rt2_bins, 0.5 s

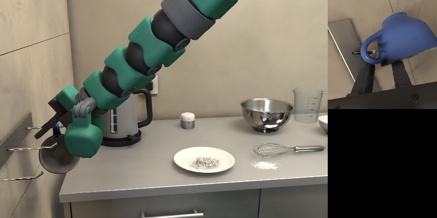R 747 220 221, 66 40 -64, -53 -35 -77, 28. Camera 141 581 478, 60 -75 -28, -79 -62 -1

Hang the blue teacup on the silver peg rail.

0 119 122 136 128 128 128 190
